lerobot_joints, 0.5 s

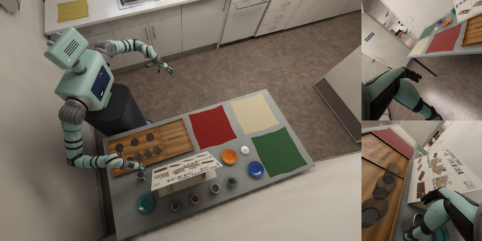R joints -10 42 17 122 70 -91 36, 359 -420 964, 0 0 -100, 100 -1 0, 73, tips 13 -4 104, 18 81 105, 3 82 106. L joints 16 55 -7 134 79 -113 80, 397 287 1053, 0 0 -100, -100 0 0, 81, tips 13 10 103, 18 -89 104, 3 -89 105. Torso joints 346. Base. Camera 681 -514 2066, -8 39 -92, 98 17 -2
{"right_j1.pos": -10.0, "right_j2.pos": 42.5, "right_j3.pos": 16.6, "right_j4.pos": 122.2, "right_j5.pos": 69.9, "right_j6.pos": -90.6, "right_j7.pos": 35.7, "right_grip.pos": 90, "right_thumb_x.pos": 12.7, "right_thumb_y.pos": -3.6, "right_thumb_z.pos": 104.4, "right_index_x.pos": 17.6, "right_index_y.pos": 81.5, "right_index_z.pos": 105.2, "right_middle_x.pos": 3.4, "right_middle_y.pos": 82.0, "right_middle_z.pos": 105.5, "left_j1.pos": 16.0, "left_j2.pos": 55.1, "left_j3.pos": -7.5, "left_j4.pos": 134.3, "left_j5.pos": 78.8, "left_j6.pos": -112.6, "left_j7.pos": 79.6, "left_grip.pos": 100, "left_thumb_x.pos": 12.7, "left_thumb_y.pos": 10.3, "left_thumb_z.pos": 103.3, "left_index_x.pos": 17.8, "left_index_y.pos": -89.0, "left_index_z.pos": 104.3, "left_middle_x.pos": 3.4, "left_middle_y.pos": -89.5, "left_middle_z.pos": 105.3, "t1.pos": 346.3, "forward.pos": 0.0, "left.pos": 0.0, "turn_left.pos": 0.0}

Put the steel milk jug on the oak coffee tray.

{"right_j1.pos": -6.6, "right_j2.pos": 46.9, "right_j3.pos": 19.1, "right_j4.pos": 106.3, "right_j5.pos": 87.9, "right_j6.pos": -85.0, "right_j7.pos": 3.7, "right_grip.pos": 90, "right_thumb_x.pos": 12.8, "right_thumb_y.pos": -4.4, "right_thumb_z.pos": 104.4, "right_index_x.pos": 17.6, "right_index_y.pos": 81.6, "right_index_z.pos": 105.1, "right_middle_x.pos": 3.4, "right_middle_y.pos": 82.2, "right_middle_z.pos": 105.5, "left_j1.pos": 16.0, "left_j2.pos": 55.1, "left_j3.pos": -7.5, "left_j4.pos": 134.3, "left_j5.pos": 78.9, "left_j6.pos": -112.7, "left_j7.pos": 79.7, "left_grip.pos": 100, "left_thumb_x.pos": 12.7, "left_thumb_y.pos": 10.3, "left_thumb_z.pos": 103.3, "left_index_x.pos": 17.8, "left_index_y.pos": -89.0, "left_index_z.pos": 104.3, "left_middle_x.pos": 3.4, "left_middle_y.pos": -89.5, "left_middle_z.pos": 105.3, "t1.pos": 346.1, "forward.pos": 0.0, "left.pos": -0.1, "turn_left.pos": 0.0}
